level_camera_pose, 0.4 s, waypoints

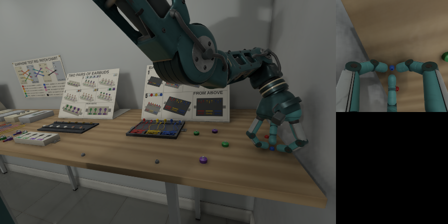R 271 249 374, 0 100 0, -45 0 89, 22, tips 0 -20 136, 17 10 137, -17 10 136. Base. Camera 255, -3 30 95, 100 10 0
R568562343500600500455500589022t500500500i500500500m500500500 B500500500

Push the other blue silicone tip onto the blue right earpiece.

R568565343500600501455500589022
